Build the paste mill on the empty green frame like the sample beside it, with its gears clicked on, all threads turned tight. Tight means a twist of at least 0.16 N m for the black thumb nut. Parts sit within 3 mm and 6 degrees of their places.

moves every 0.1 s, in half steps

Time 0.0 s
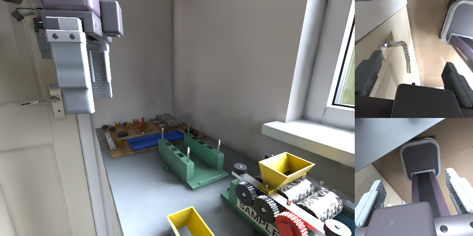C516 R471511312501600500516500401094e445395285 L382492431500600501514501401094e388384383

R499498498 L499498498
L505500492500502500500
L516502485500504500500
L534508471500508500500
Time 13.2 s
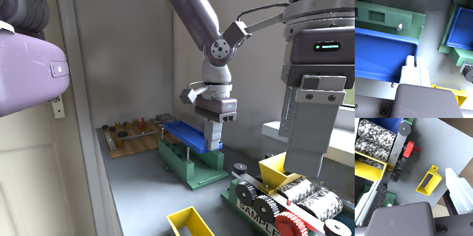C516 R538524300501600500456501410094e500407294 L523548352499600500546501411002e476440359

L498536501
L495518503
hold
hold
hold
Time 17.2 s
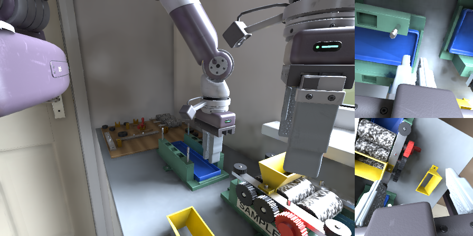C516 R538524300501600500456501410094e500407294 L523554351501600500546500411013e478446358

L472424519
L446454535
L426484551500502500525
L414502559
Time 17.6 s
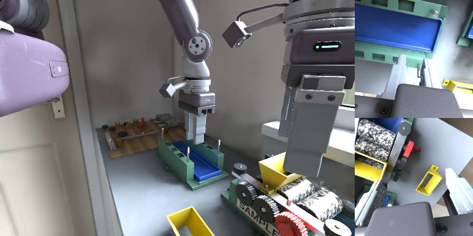C516 R538524300501600500456501410094e500407294 L510546360501600500546500411038e472432362

L409510562499502503500
L406512561
L408512560501502502500
L408512560
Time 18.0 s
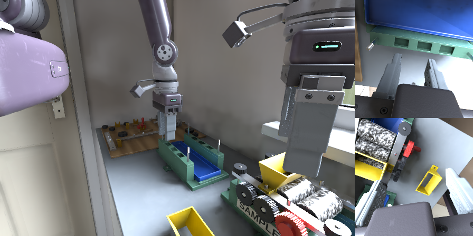C516 R538524300501600500456501410094e500407294 L493549372500600500545500411038e467427371

L409512562
L409512562500502500500
L411512561
L411512561
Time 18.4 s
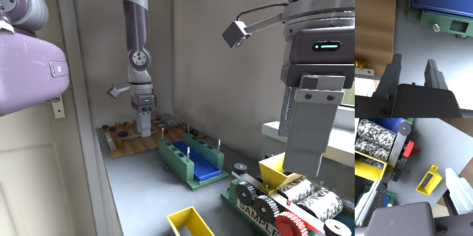C516 R538524300501600500456501410094e500407294 L471552387501600500544500410038e463426383

L410514559
L412512560501502502500
L414510559
L425510549
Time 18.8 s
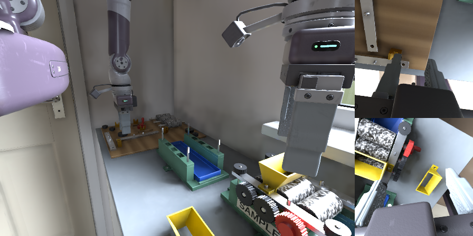C516 R537524300501600500456501410094e500407294 L452555400500600500543500410038e451428397

L440512539500502500500
L463516524
L485520510
L497512502
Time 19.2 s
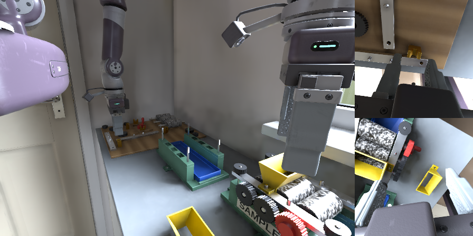C516 R537524301501600500456501410094e500408294 L446559405500600499542499409038e446432406

Le437508443
L497498499
Le436504442
hold
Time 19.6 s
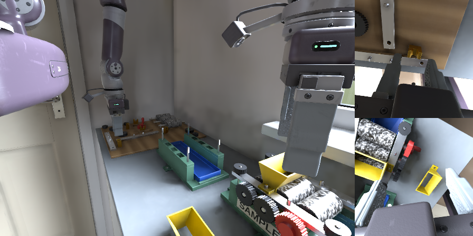C516 R537524300501600500456501410094e500407294 L446559405500600500542500409038e446432406

hold
L500510500
L502522499
L501532497500498500500
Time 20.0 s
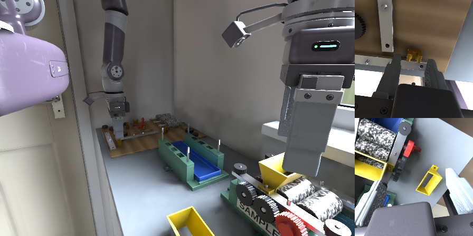C516 R537524300501600500456501410094e500407294 L446562405500600500542500409038e447435406

L499538498
L499536498
L500526500
L497512499
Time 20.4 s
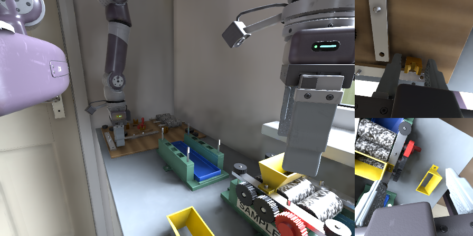C516 R538524301501600500456501410094e500407294 L446570405500600500543500410038e450443408

hold
hold
L499498498502500499462
hold
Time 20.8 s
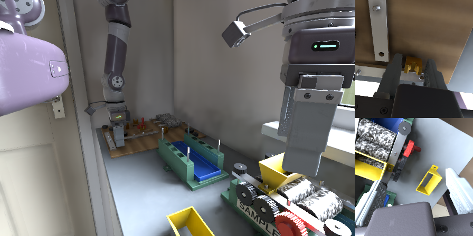C516 R537524300501600500456501410094e500407294 L446570405500600501543500410023e450443408

L498498501500500500500
hold
hold
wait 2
L499498498
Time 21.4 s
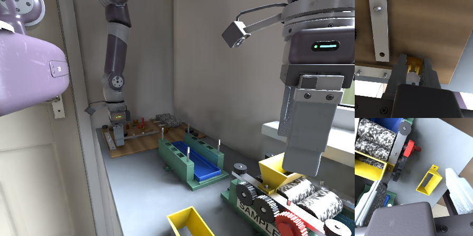C516 R537524301501600500456501410094e500407294 L446570405500600500543500410023e450443408

L501498497
hold
hold
hold
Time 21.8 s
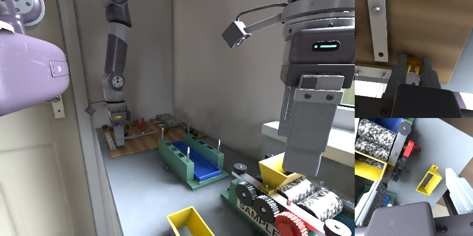C516 R537524300501600500456501410094e500407294 L446570405500600500543500410023e450443408

L497486499
L499470498
L509450496
L527434494
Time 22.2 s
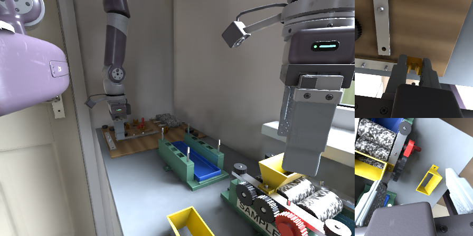C516 R537524301501600500456500410094e500407294 L448561404500600501543500410023e449437406

L554440488
Re498500501 L578458485500498500500e539462460
Re498502501 L593468482e552474466
Re498502501 L598476481e548484464
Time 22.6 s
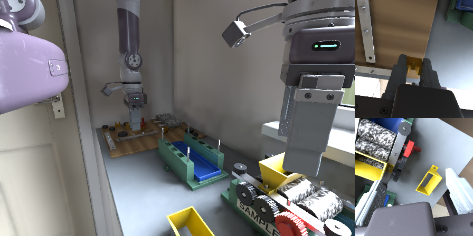C516 R538524300501600500456500410094e500408294 L466552400500600500544500410023e456427397

L599478483500498500500e532492458
L601476482e525496457
L598474479
L599476480
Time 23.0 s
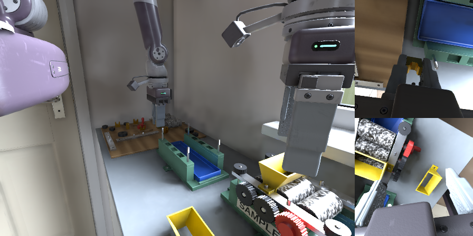C516 R537524300501600500456501410094e500408294 L488547396500600501545501411023e463425389

L599478480499498498500
L598480481
L595484481500498500500
L584496483
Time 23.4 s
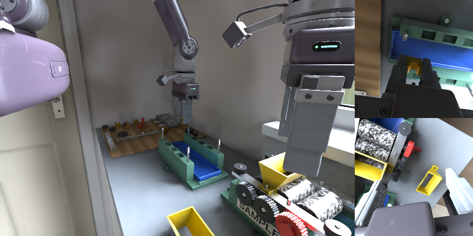C516 R538524300501600500456501410094e500408294 L509544392499600500546501411023e469429384

L562522488
L536544493
L515544497
L503532501
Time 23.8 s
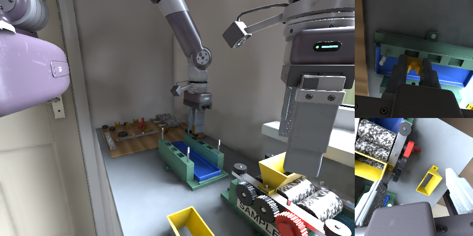C516 R538524300501600500456501410094e500408294 L517552390499600500546501411023e475439382

L497516502
hold
L496500501
hold
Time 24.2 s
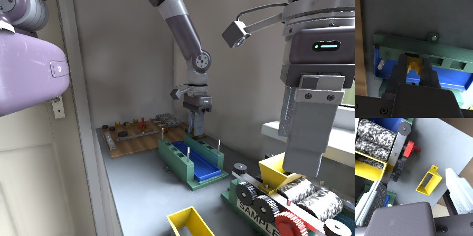C516 R537524300501600500456501410094e500408294 L517553390500600500546500411023e475441383

hold
hold
L497498502
hold
L496498501
